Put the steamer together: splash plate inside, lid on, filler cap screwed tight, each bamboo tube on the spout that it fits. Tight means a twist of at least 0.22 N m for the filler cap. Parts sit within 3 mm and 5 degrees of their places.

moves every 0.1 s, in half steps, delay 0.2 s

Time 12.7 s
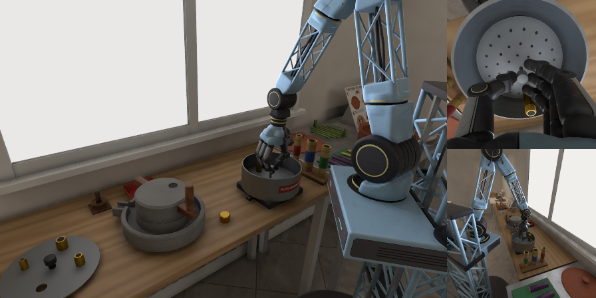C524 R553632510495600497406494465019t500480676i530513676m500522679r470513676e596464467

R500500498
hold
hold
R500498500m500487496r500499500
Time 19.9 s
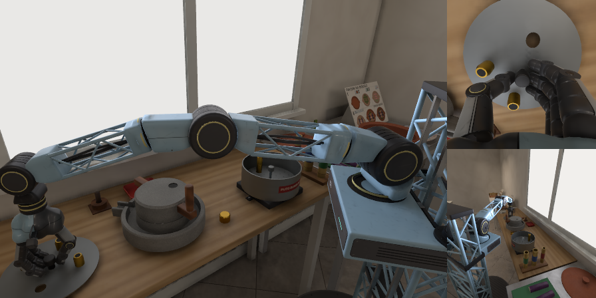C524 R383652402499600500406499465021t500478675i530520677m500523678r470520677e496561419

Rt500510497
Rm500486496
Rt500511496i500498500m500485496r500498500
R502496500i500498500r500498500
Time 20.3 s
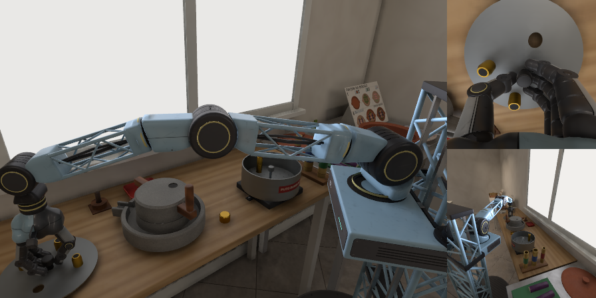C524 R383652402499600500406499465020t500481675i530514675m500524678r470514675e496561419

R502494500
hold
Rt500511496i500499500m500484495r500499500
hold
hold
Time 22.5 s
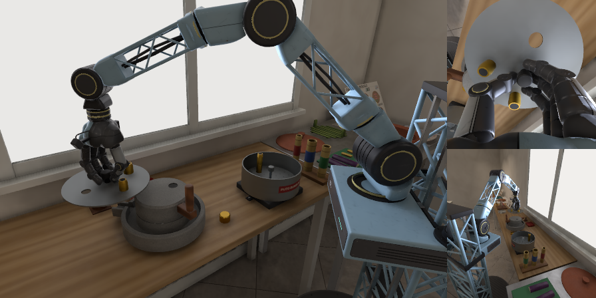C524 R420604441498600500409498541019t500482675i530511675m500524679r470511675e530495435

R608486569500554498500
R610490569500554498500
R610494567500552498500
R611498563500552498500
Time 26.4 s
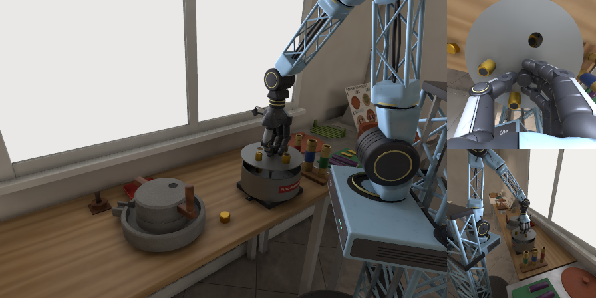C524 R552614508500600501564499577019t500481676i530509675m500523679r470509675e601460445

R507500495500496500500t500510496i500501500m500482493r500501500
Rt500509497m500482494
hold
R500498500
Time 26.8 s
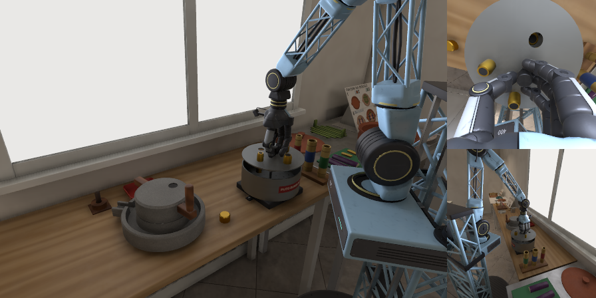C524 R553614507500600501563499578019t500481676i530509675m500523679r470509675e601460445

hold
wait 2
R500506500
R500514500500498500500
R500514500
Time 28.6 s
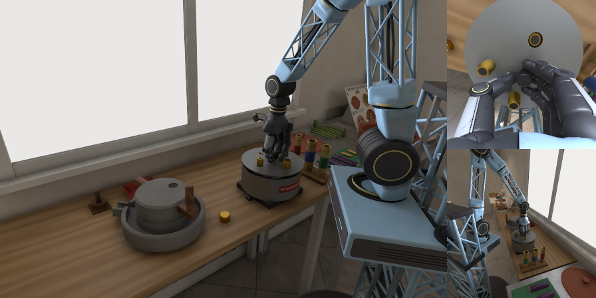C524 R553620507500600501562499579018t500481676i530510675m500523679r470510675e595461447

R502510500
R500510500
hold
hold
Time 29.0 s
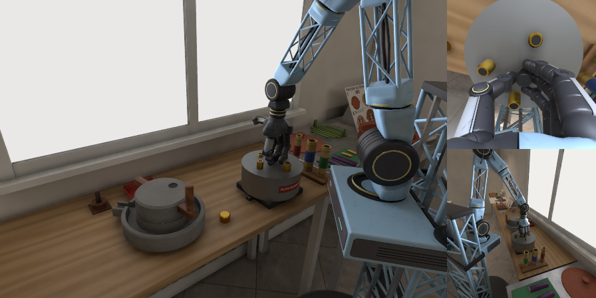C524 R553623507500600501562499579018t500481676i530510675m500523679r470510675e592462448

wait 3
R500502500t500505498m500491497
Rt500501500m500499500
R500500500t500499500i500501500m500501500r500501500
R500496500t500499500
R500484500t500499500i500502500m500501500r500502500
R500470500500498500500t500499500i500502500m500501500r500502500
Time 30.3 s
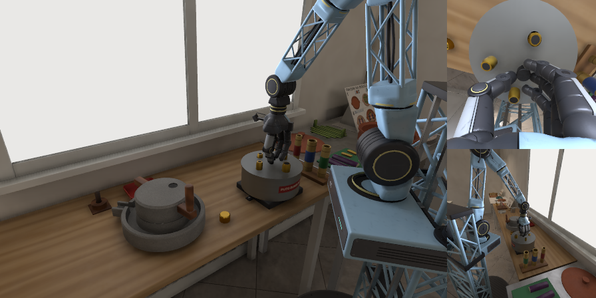C524 R553618507500600501560499580026t500478676i530513675m500527680r470513675e597460446

R468454466500428500500t500489500i500515501m500510500r500515501
R460464457500418500500t500489500i500514501m500509500r500514501
R457476452500412500500t500488500i500513500m500510500r500513500
R457486454500412500500t500488500i500512500m500511500r500512500
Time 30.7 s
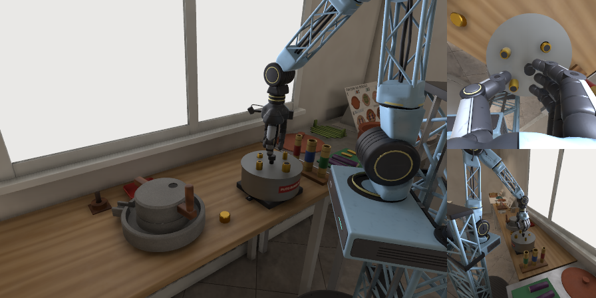C524 R549607503499600502525499597049t500465676i530531678m500538678r470531678e609459443

R458498456500412500500t500491500i500509500m500508500r500509500
R460504457500412500500m500503500
R462510459500412502500
R463514461500412502500m500498500
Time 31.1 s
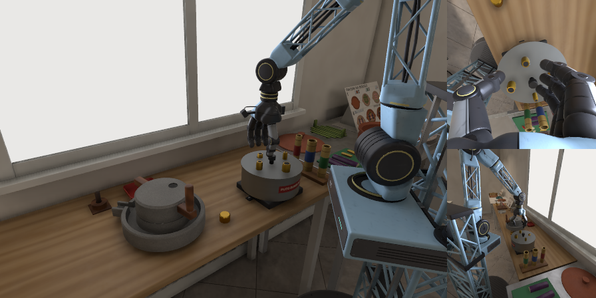C524 R540604493499600502462498592073t500453676i530545678m500549678r470545678e611458441

R467520464500412502500
R467522464500412502500
R468524466500414502500
R468524468500416502500
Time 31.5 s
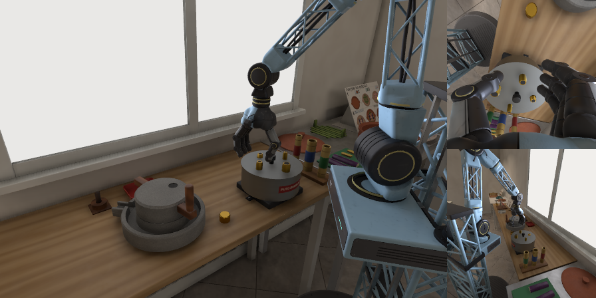C524 R532607485497600501414497551075t500451676i530547678m500549678r470548678e606459441

R470528469497416503500
R472530469497416503500
R471532471500416502500
R471532471500416502500
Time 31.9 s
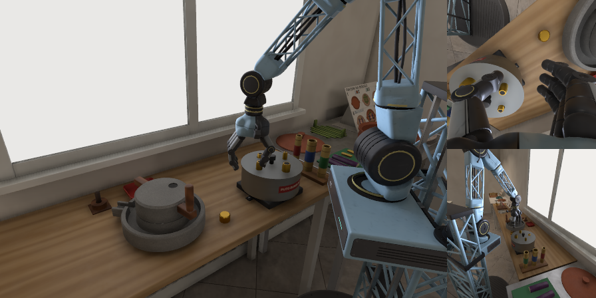C524 R525612478496600499401496490075t500450676i530548678m500548678r470548678e598460440

R471536471498416502500e449512499
R471538473497418503500e447514501
R468540470497416503500
R468544470498414502500
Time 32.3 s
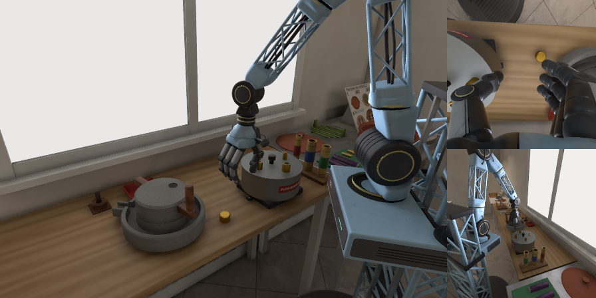C524 R520619472497600497424496435075t500450676i530548678m500548678r470548678e588462441

R468550470500414502500
R468554468498416502500
R471552471498428502500
R475548476498442502500
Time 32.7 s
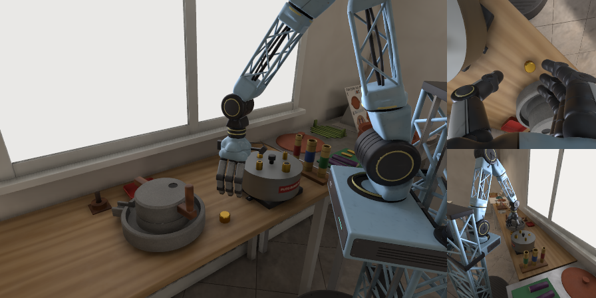C524 R513629466499600495476495403075t500450676i530548678m500548678r470548678e575466443

R482538482500458502500
R488524489500474502500
R495514495500488502500
R497508497500494502500
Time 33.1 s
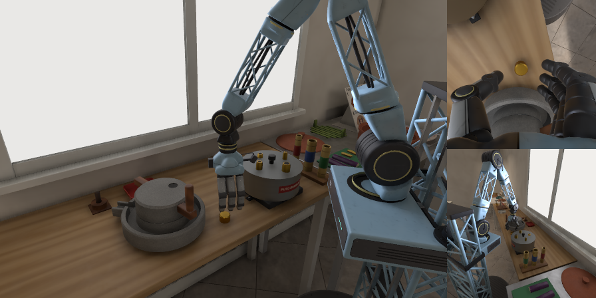C524 R507639461502600494520494402075t500450676i530548678m500548678r470548678e564471447

hold
R498502500500498500500
hold
hold
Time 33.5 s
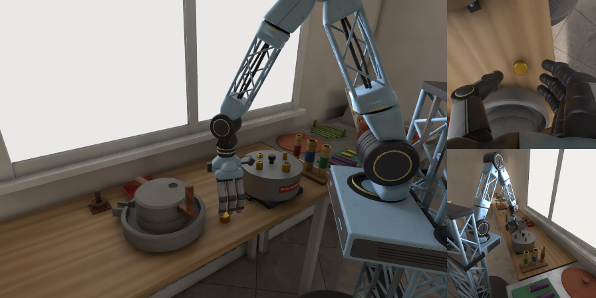C524 R506641460501600494527494404075t500450676i530548678m500548678r470548678e562472448

hold
R500514500t500502500i500498500m500498500r500498500
R498530498t500506500i500494500m500494500r500494500
R497546497t500509500i500491500m500491500r500491500
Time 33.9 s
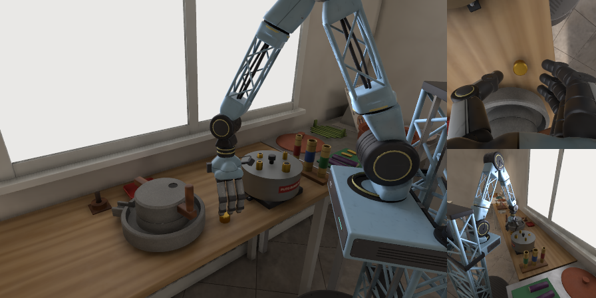C524 R506642460502600494527494404074t500450676i530548678m500548678r470548678e561473448

R497550497t500511500i500489500m500489500r500489500
R498544500t500512500i500489500m500489500r500489500
R500530500t500512500i500488500m500489500r500488500
R500514500t500512500i500488500m500488500r500488500
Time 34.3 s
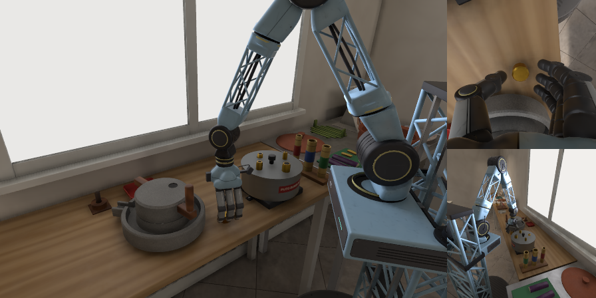C524 R505651459502600494527494404056t500459676i530538678m500539678r470538678e554477450

Rt500512500i500488500m500488500r500488500
Rt500501500i500489500m500488500r500489500
Rt500498499i500489500m500500499r500489500
R502500500498500500500t500509497i500499499m500495498r500499499
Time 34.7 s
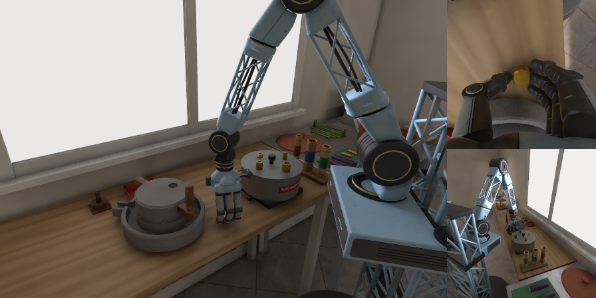C524 R505654459502600494527494404035t500470677i530524678m500529679r470524678e550479451

Rt500518494i500499498m500493497r500499498
Rt500523493i500497497m500489497r500497497
Rt500519494m500486496
R500498500i500496499m500481495r500496499
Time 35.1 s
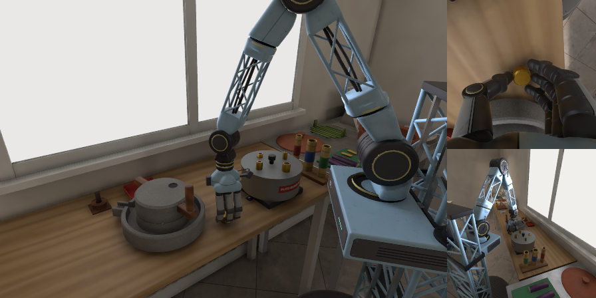C524 R506654459502600493527493404034t500473675i530518677m500531679r470518677e550479452

R500488502m500477494
R503472505t500513496i500498500r500498500
R509452516500496500500e543472489
R518436531500490500500
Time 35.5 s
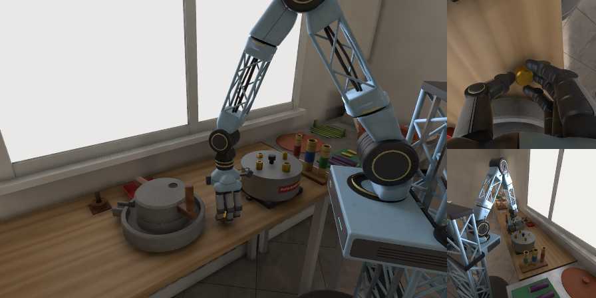C524 R505652460502600493527493404033t500477674i530514675m500534679r470514675e551479452

R525420546500486500500
R532410558498482500500
R536406567498478500500t500515495i500499500m500476494r500499500
R538408572498476500500
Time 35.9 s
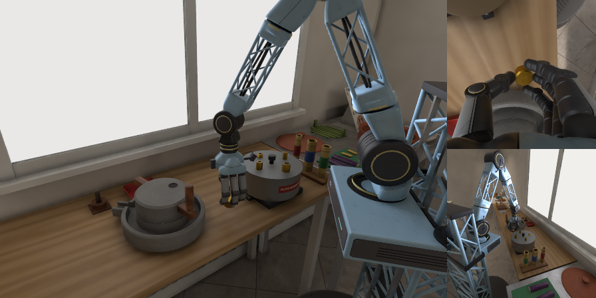C524 R510638467502600494535493406033t500476675i530513675m500533679r470513675e564472451

R541414576498474498500
R544420581498472498500
R547426586500472498500
R547436584500474498500m500475492
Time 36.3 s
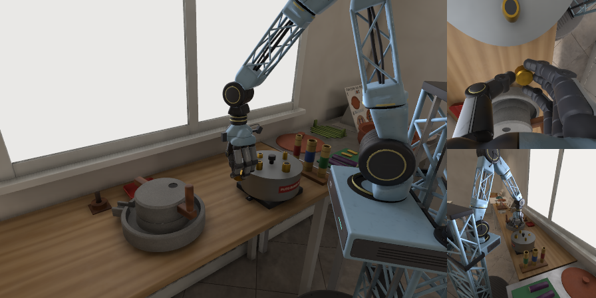C524 R518619482503600493551492414033t500477675i530512675m500533680r470512675e583465452

R534460561500482498500
R517484532498490498500
R508494518500494498500
R507494516
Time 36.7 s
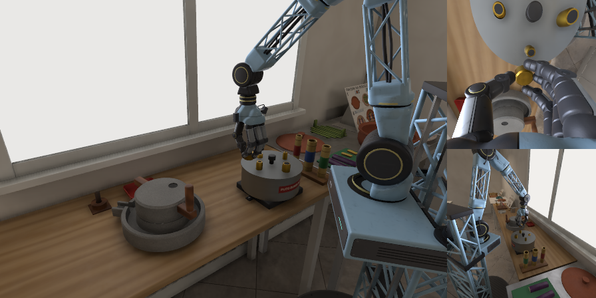C524 R527608496505600493563492423033t500477675i530512675m500533680r470512675e593462451

R509494514500498498500
R507496514500496498500
R507496514
R509494514500496500500
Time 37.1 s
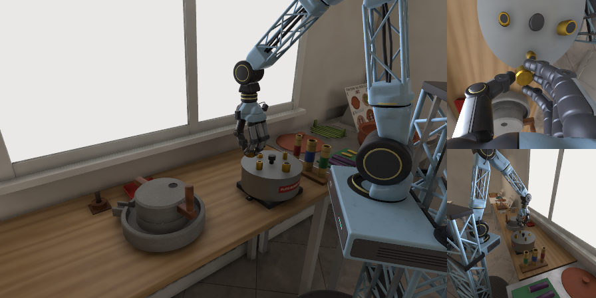C524 R528607499506600493565491425033t500477675i530512675m500533680r470512675e594462452

R510494512
R507496514500496500500
R507496514500496500500e510500512
R507494514500496500500e514500519
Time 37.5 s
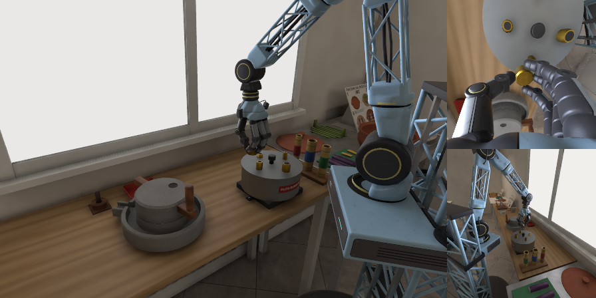C524 R530606502506600493567491427033t500477675i530512675m500533680r470512675e594462452

R509494514e516500520
R509494514500496500500e517500518
R507496514500496500500e514500519
R509500516500496500500t500514496m500475492e513502523
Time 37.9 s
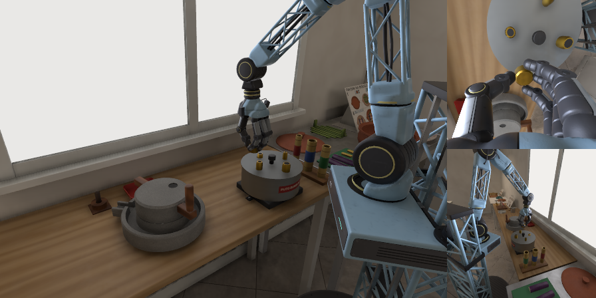C524 R532605505506600493569491428033t500477675i530512675m500533680r470512675e597462455

R511502517e513502525
R510502519500496500500e515504524
R508502518500496500500e515504524
R511504517500496500500e513504525
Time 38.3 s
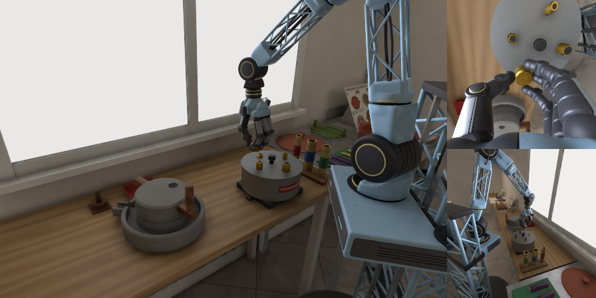C524 R534606508507600493571491430033t500476676i530512675m500533680r470512675e600462460

R511504517e513504523
R511502517500496500500e513504523
R509502516e515506524
R509502516500496500500e513504523
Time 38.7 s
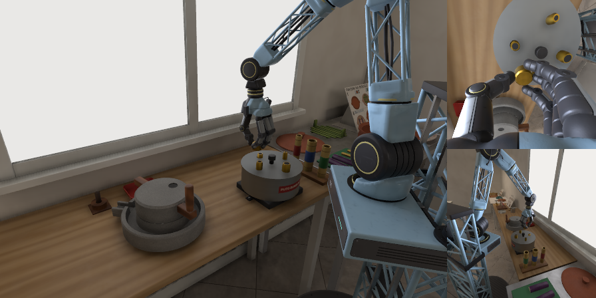C524 R536606512507600494573491432033t500476676i530512675m500533680r470512675e603463465

R511504517500496500500e514506521
R512504519500496500500e515506524
R518520531500494500500e517512545
R524538542500492500500e517520565
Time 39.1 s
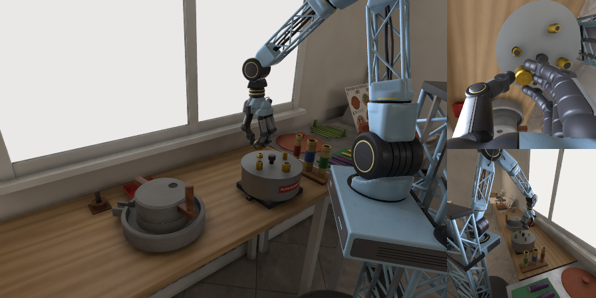C524 R538607515507600494575491434033t500476676i530512675m500533680r470512675e606464469

R519540535498492500500e515522561
R510528519e511516541
R505514505e509510524
R502510502e508506518
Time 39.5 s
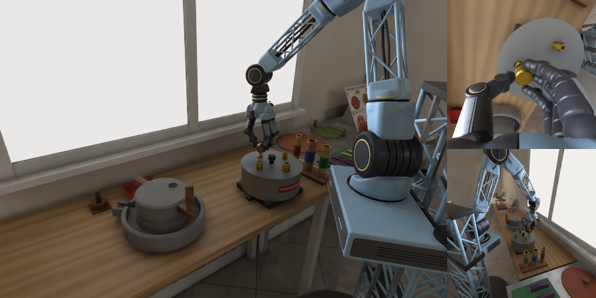C524 R542614522508599493578490438033t500476676i530512675m500533680r470512675e609467481

hold
hold
hold
hold
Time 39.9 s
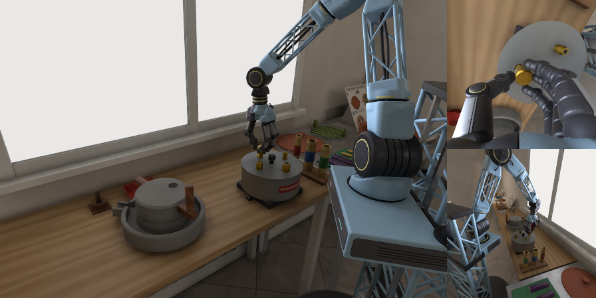C524 R542616523508599493578490438033t500476676i530512675m500533680r470512675e611469485

hold
R497500503498498500500
R495502505496498499500e508512528
R495502505496500499500e513514534
R497502505e513512525
